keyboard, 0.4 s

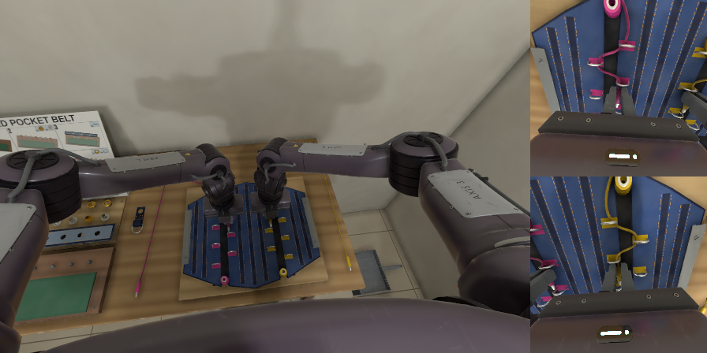R 15 713 337, 0 100 0, 99 0 12, 8. L -119 712 320, -1 100 0, 99 1 12, 8. Base. Camera 1591, 0 82 57, 100 0 0

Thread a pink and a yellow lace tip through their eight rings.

R> d31 r18 w31 x8 L> a36 r18 w23 x8
